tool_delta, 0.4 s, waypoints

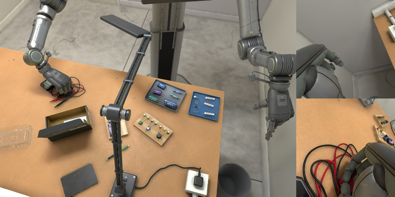R -485 962 675, -11 98 -15, 97 7 -25, 0, tips 21 40 127, 24 60 129, 8 52 86, -12 48 76, -25 47 69. L 452 764 374, 0 100 0, -8 0 100, 83, tips 18 13 147, 18 -124 147, 7 -52 88, -12 -47 79, -26 -46 71. Camera 960, -1 84 54, 100 1 0

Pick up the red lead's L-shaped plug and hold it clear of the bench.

R500499502500500500500t502517493i501485490m500500495r500500496l501501496 L500500500500500500499t500500500i500500500m500501500r500500500l500500500
